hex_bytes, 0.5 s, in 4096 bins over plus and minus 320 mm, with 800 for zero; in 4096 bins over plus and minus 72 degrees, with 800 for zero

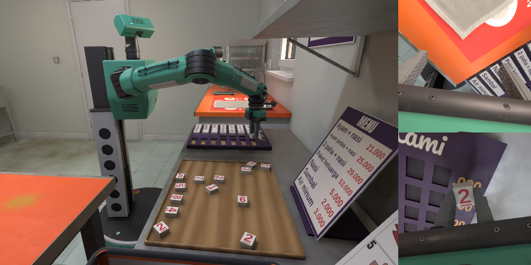R 261 350 1017, 0 100 -1, 37 -1 -93, 27. L 109 170 1491, 0 100 -1, 58 0 -81, 110. Base. Camera 424, -1 32 95, 100 2 0

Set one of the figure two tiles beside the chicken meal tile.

8E4636840808808AB3FFE8047FC802800800800000800800800
